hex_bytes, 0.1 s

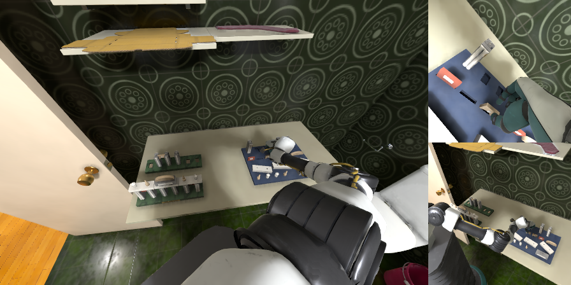R 350 703 581, 19 98 3, -14 -1 99, 10, tips 15 29 124, 15 65 126, 6 43 74, -10 40 66, -22 40 59. Base. Head -38 46. Camera 764, 0 72 69, 100 0 0

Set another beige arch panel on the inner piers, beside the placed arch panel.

80C801831800800800E5D800800800800800800800800800800800800800800800800800800800800
